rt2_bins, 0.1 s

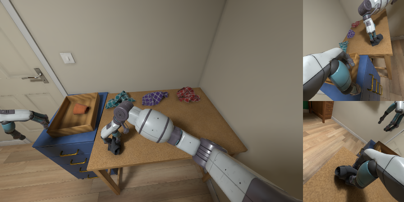R 549 179 859, 0 -9 -100, -8 99 -9, 10, tips 23 45 152, 30 75 154, 6 76 153. L 564 561 1003, -1 2 -100, -63 78 2, 74, tips 21 -11 153, 30 -105 155, 6 -105 155. Base. Head -6 41. Camera 166 -9 1506, 75 -8 -66, -10 -99 0

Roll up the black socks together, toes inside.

0 128 132 128 116 127 129 255 128 128 128 128 128 128 128 128 128 128 128 128 128 128 128 95 128 128 128 128 128 128 128 128 128 128 128 128 128 128
